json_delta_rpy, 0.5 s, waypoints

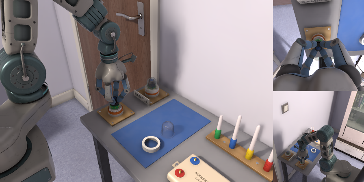R 464 58 76, 0 0 -100, -78 -62 0, 18, tips 0 -19 157, 19 0 157, 0 18 157, -19 0 157. Camera 75 -551 591, 52 64 -56, 75 -66 -4

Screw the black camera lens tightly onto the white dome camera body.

{"arm": {"position": {"x": 0.1, "y": 0.1, "z": 0.2}, "rotation": {"roll": -0.1, "pitch": 0.0, "yaw": -13.2}, "grip": 0.02, "thumb": {"thumb_x": 0.0, "thumb_y": 12.1, "thumb_z": -6.0}, "index": {"index_x": -18.7, "index_y": -0.5, "index_z": -10.0}, "middle": {"middle_x": 1.0, "middle_y": -15.5, "middle_z": -8.0}, "ring": {"ring_x": 16.7, "ring_y": -0.5, "ring_z": -8.9}}}
